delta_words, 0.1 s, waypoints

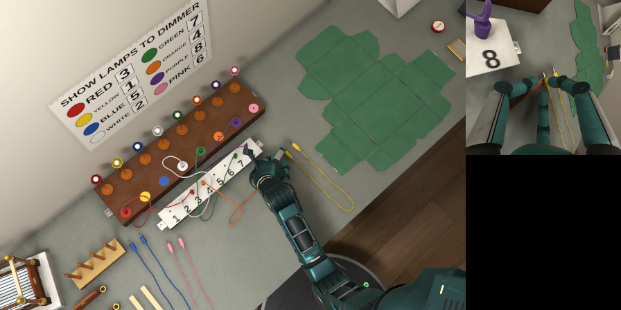R 134 1397 424, 36 65 67, 92 -38 -13, 20, tips 0 -19 152, 15 9 153, -16 9 152. Base. Camera 2211, 0 96 30, 100 0 0

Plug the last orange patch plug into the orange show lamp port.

R right 2 down 16 away 4 ccw 1 open 1t500500500i500500500m500500500 B500500500
